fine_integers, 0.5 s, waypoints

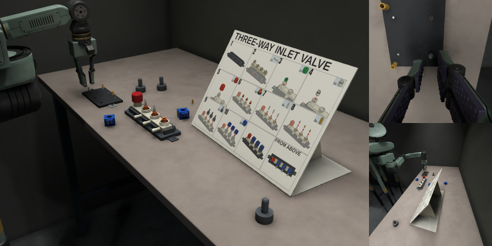R 542 356 907, 0 0 -100, -100 0 0, 20. Base. Camera 84 -993 1391, 49 76 -44, 83 -55 -2
54171,35633,90738,22204,-22209,-10,1974,0,0,0

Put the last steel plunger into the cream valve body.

54166,35592,87889,22208,-22214,-12,1978,15,1,0
